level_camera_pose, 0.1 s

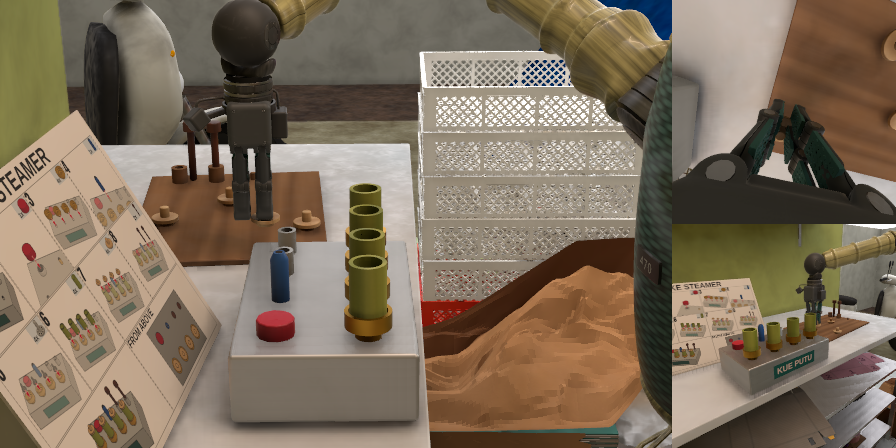R -120 503 1416, 0 100 0, -6 0 100, 12. Camera 581, -1 35 94, 100 2 0
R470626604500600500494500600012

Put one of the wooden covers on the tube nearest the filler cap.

R474615591501600500494500600010
